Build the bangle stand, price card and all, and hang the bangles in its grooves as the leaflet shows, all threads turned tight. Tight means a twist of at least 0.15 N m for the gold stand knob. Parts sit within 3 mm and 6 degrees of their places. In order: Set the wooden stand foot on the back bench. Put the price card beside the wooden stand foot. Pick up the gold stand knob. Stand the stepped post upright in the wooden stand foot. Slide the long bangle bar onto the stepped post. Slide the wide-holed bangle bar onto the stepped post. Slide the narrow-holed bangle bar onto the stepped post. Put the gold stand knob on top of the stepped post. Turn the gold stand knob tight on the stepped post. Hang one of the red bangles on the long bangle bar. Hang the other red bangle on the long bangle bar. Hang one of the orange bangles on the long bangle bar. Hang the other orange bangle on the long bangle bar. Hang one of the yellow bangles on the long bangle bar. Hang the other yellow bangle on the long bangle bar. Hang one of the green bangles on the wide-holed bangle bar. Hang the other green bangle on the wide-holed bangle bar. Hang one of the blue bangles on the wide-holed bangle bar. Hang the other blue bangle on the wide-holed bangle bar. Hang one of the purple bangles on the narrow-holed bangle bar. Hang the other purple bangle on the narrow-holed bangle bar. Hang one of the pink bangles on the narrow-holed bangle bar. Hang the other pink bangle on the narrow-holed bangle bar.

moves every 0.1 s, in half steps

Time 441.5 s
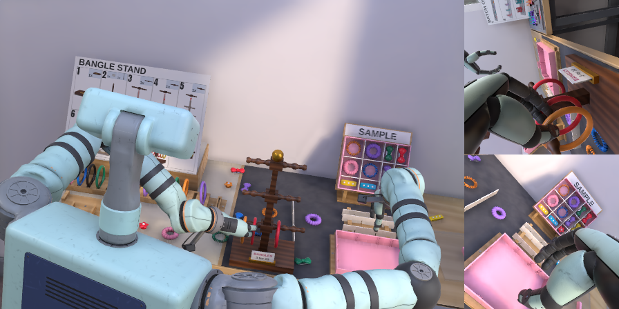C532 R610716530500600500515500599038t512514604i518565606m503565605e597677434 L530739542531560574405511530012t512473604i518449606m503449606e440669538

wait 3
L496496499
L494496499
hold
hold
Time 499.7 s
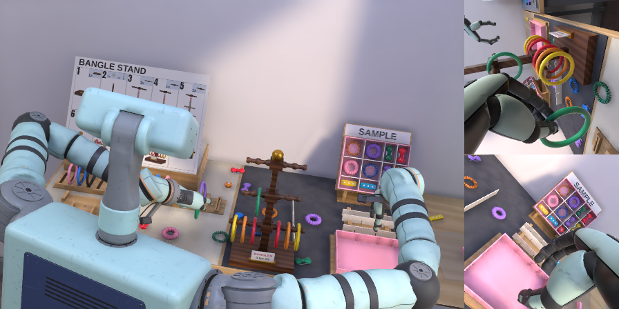C532 R610716530500600500515500599038t512514604i518565606m503565605e597677434 L501730551518565574402506519004t513469605i518453605m503452605e404677541

L556488410505500497500
L556488410506498499500
L559486412508498498500
L562486415508500498500
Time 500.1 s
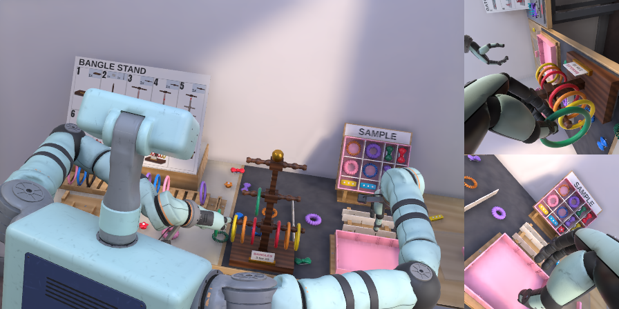C532 R610716530500600500515500599038t512514604i518565606m503565605e597677434 L515728532518561577402507518004t513469605i518453605m503452605e424684542

L571482429508500498500e604520479
L584478449510500498500e604504472
L594474471512502497500e593494469
L597472491512504497500e581486468
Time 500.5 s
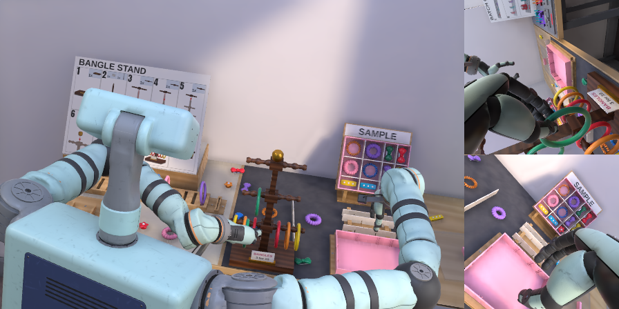C532 R610716530500600500515500599038t512514604i518565606m503565605e597677434 L533724520519555581402507518004t513469605i518453605m503452605e446687536

L599472501512504497500e576480465
L597472503512502497500e573478462
L595470512512502497500
L592470523512502497500
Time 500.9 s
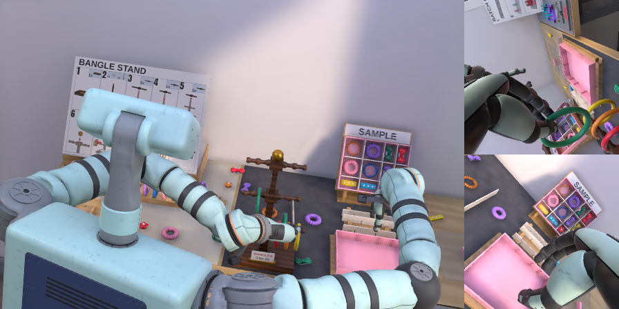C532 R610716530500600500515500599038t512514604i518565606m503565605e597677434 L556718521520548585402506520004t513469605i518453605m503452605e463682527

L574474542512502497500
L552476559509500496500
L522480565507500496500e503484497
L491484558507500496500
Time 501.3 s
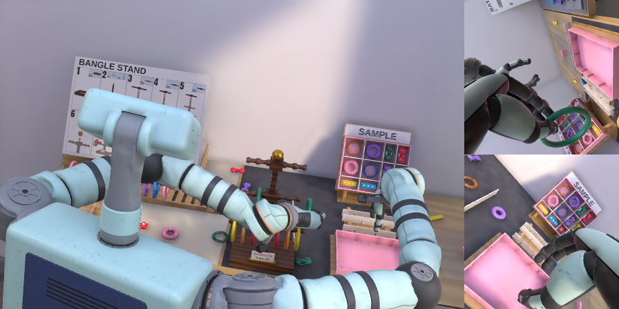C532 R610716530500600500515500599038t512514604i518565606m503565605e597677434 L568714531521542588402506520004t513469605i518453605m503452605e469679522

L456488540
L432496519
L431502511
L444506507e461502526
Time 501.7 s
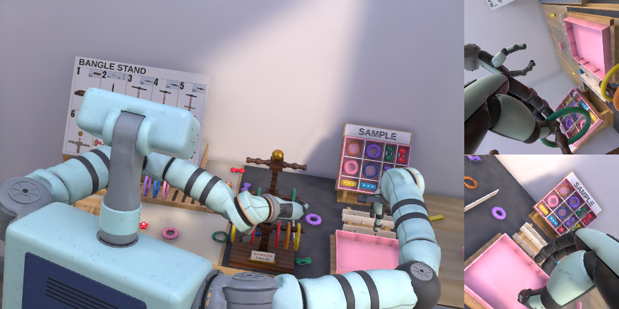C532 R610716530500600500515500599038t512514604i518565606m503565605e597677434 L557714537522540589402508520004t513469605i518453605m503452605e458679530

L468506504
L488500501
hold
hold
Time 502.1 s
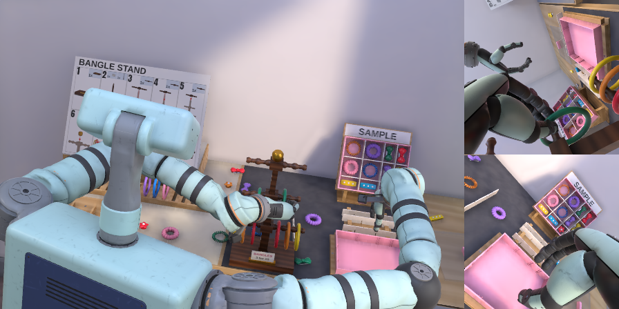C532 R610716530500600500515500599038t512514604i518565606m503565605e597677434 L553715538521540589402507520004t513469605i518453605m503452605e456679532

hold
hold
L494496499
hold
L496496499
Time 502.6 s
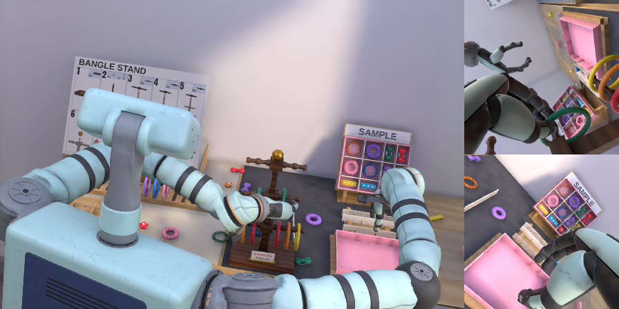C532 R610716530500600500515500599038t512514604i518565606m503565605e597677434 L553715538521540589402507520004t513469605i518453605m503452605e455679532

hold
hold
L498500500
L498504500500502500500
L498504500
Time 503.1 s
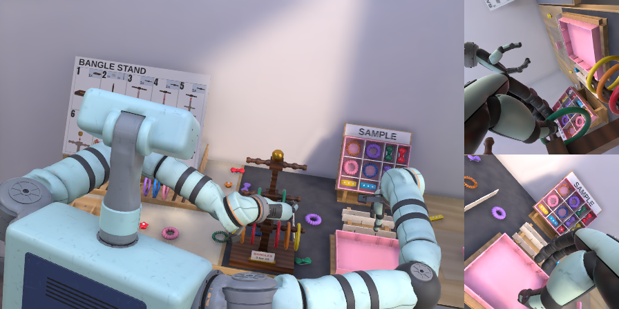C532 R610716530500600500515500599038t512514604i518565606m503565605e597677434 L553716538522540589402507521004t513469605i518453605m503452605e455679532

L498502499t501494498i499504499m500502499
L498500499t500498500i500501500m500501500
Lt500501500i500499500m500499500
Lt500501500
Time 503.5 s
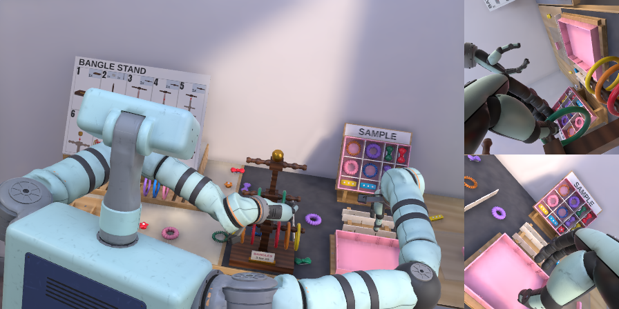C532 R610716530500600500515500599038t512514604i518565606m503565605e597677434 L553716538522540589402507521006t513470605i518452606m503451606e455680532

Lt500502500i500498500m500498500
Lt500502500i500497500m500497500
Lt500504500i500496500m500496500
hold
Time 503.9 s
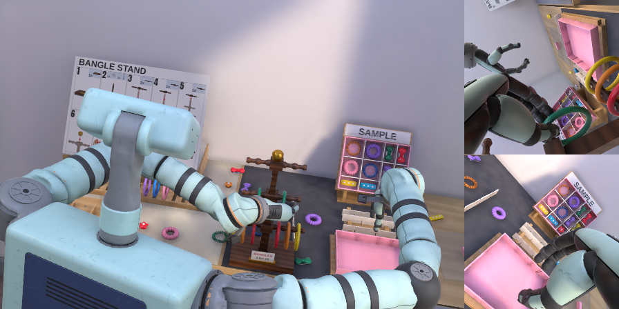C532 R610716530500600500515500599038t512514604i518565606m503565605e597677434 L553716538522540589402507521013t513473605i518448606m503448606e455680532

hold
hold
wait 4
L493486471
L484480450500504498500t500498500i499501500m500502500
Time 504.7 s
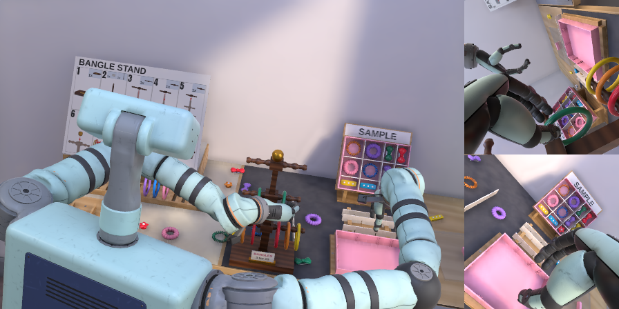C532 R610716530500600500515500599038t512514604i518565606m503565605e597677434 L553715536522540589402507521015t513475605i518447606m503447606e455680532

L451502469494512493500e456506523
L417528498489520488500i500501500e407514541
L403542517486524485500e378524542
L401548524484526485500e370528532
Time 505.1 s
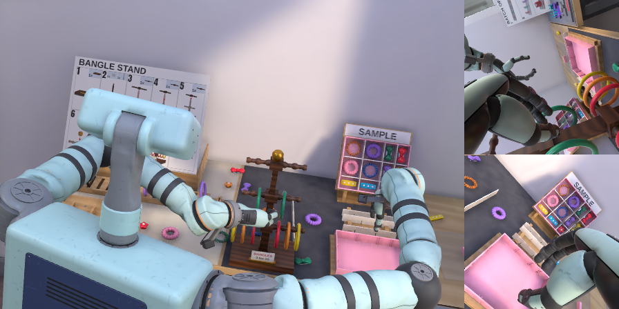C532 R610716530500600500515500599038t512514604i518565606m503565605e597677434 L538720533537544582407517533012t513473605i518448606m503449606e438683539

L401552524484526485500e365532519
L403550524486526485500e363536505
L403544526486524487500e366534491
L400540530487520491500e373532477
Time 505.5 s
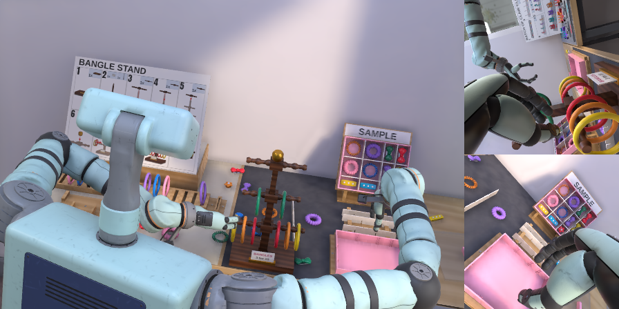C532 R610716530500600500515500599038t512514604i518565606m503565605e597677434 L518731538556547568417531547012t513473605i518448606m503449606e409690541

L398528539491510498500e386514472
L400516547495502503500e400498471
L403508550495498505500e414486469
L406504552496494509500e420480466
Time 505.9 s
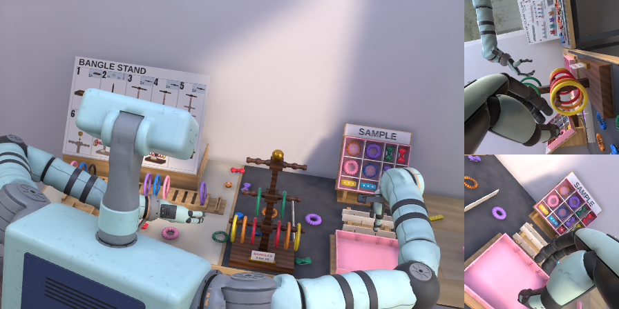C532 R609716530500600500515500599038t512514604i518565606m503565605e597677434 L497735548558551563419533548012t513473605i518448606m503449606e386689535

L406500552498492509500e427484462
L407500549498492509500
L407500549498492509500
L409500551498492507500
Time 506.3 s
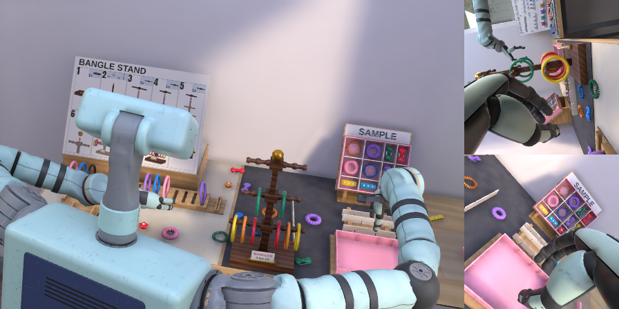C532 R610716530500600500515500599038t512514604i518565606m503565605e597677434 L476736560551556565414528543012t513473605i518448606m503449606e369687525

L409500551498492509500
L406500552498492509500
L406500552498492507500
L406500552498492507500
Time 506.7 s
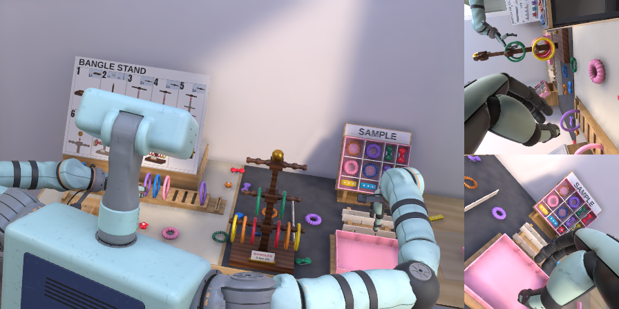C532 R609716530500600500515500599038t512514604i518565606m503565605e597677434 L456737571543561566410523538012t513473605i518448606m503449606e358695512

L409500551498492509500
L409500551498492509500
L411498550498492509500
L409498551498492509500
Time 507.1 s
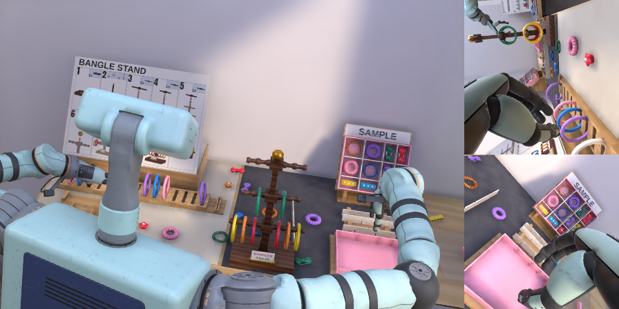C532 R609716530500600500515500599038t512514604i518565606m503565605e597677435 L435738583535565567407517532012t513473605i518448606m503449606e354695508

L409500551498492509500
L409498551498490509500
L412500552498490509500
L418506553498492507500
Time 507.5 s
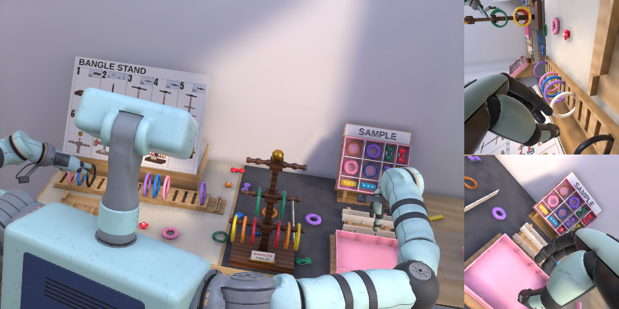C532 R609716530500600500515500599038t512514604i518565606m503565605e597677435 L417738594528569567404512527012t513473605i518448606m503449606e354693508

L450522549499494504500
L484534543
L500524527500498502500
hold
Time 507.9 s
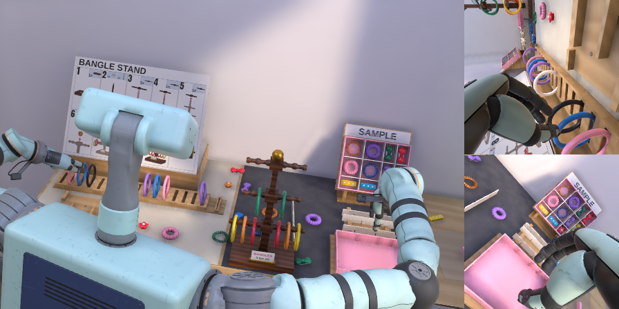C532 R609716531500600500515500599038t512514604i518565606m503565605e597677435 L407744604524570567403510524012t513473605i518448606m503449606e359698513

hold
hold
hold
hold
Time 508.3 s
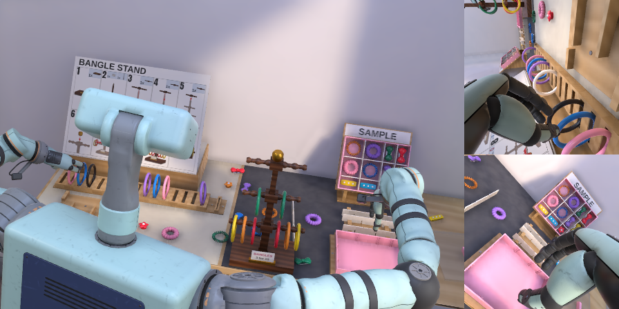C532 R609715530500600500515500599038t512514604i518565606m503565605e597677434 L408744604523570567403510524012t513473605i518448606m503449606e359698513

L504498499
L505498497
hold
L501496498
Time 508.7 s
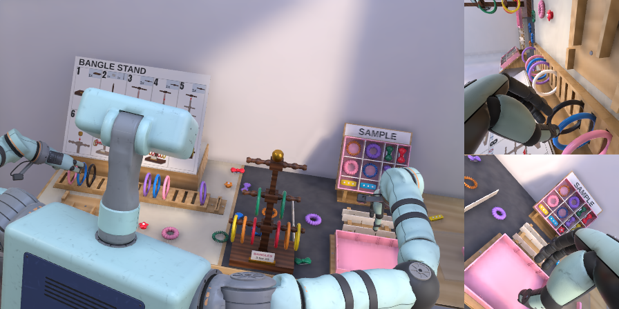C532 R609716530500600500515500599038t512514604i518565606m503565605e597677435 L408745604523570567403510523012t513473605i518448606m503449606e359698513

hold
hold
L505514513
L510528524
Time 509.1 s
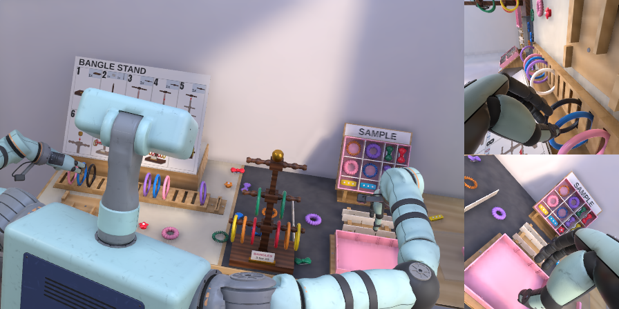C532 R609715530500600500515500599038t512514604i518565606m503565605e597677435 L409747607524570567403510524012t513473605i518448606m503449606e361699515

L509522520
L504508507
L500498500
hold
